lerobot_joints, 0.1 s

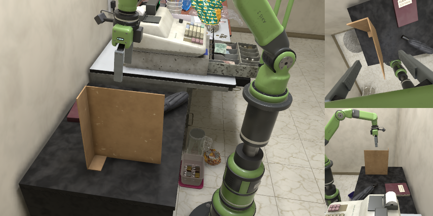R joints -21 35 66 -28 88 -5, 475 170 374, 9 0 -100, 0 -100 0, 104. Camera 273 907 778, 9 -81 -58, -99 -14 5
{"j1.pos": -20.6, "j2.pos": 35.4, "j3.pos": 65.7, "j4.pos": -27.7, "j5.pos": 87.9, "j6.pos": -4.7, "grip.pos": 100}

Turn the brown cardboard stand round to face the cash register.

{"j1.pos": -20.6, "j2.pos": 34.7, "j3.pos": 66.5, "j4.pos": -27.7, "j5.pos": 88.0, "j6.pos": -4.7, "grip.pos": 100}
